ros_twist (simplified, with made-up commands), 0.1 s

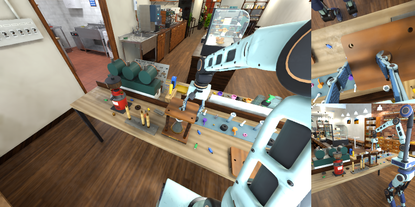R 465 153 260, 0 0 -100, 0 100 0, 71. Base. Head 25 44. Camera -5 170 724, 65 30 -69, 42 -91 0

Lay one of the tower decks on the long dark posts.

twist: {linear: {x: 0.007, y: -0.002, z: -0.024}, angular: {x: 0.00, y: 0.00, z: 0.00}}
gripper: {position: 0.060}
cmd_vel: {linear: {x: 0.000, y: 0.000}, angular: {z: 0.00}}
head: {pan: 0.00, tilt: 0.00}
